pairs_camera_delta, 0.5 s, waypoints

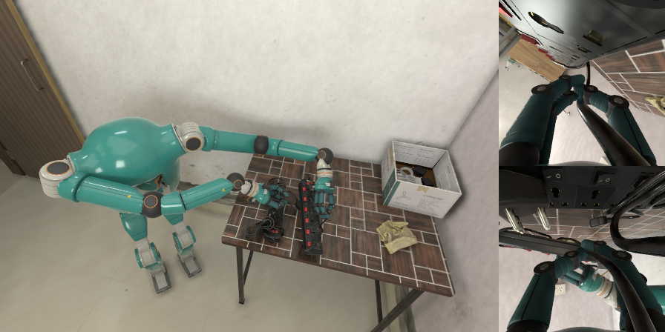R 144 148 1107, 84 37 39, -3 -69 73, 3, tips 0 0 142, 12 7 147, -12 33 147. L 295 191 1049, -3 98 -21, 84 14 53, 0, tips 0 -4 140, 12 -4 144, -12 -1 143. Camera 972, 0 -73 -68

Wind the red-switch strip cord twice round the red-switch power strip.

R: position x=+1 y=-1 z=+3 rotation rx=+0.0 ry=-0.1 rz=-0.3 grip=-3 thumb thumb_x=+0 thumb_y=+12 thumb_z=-7 index index_x=+0 index_y=-16 index_z=-8 middle middle_x=+0 middle_y=-1 middle_z=+0 | L: position x=-13 y=+19 z=+21 rotation rx=-5.1 ry=+1.6 rz=-0.8 thumb thumb_x=+0 thumb_y=-13 thumb_z=-8 index index_x=+0 index_y=+16 index_z=-8 middle middle_x=+0 middle_y=+13 middle_z=-7
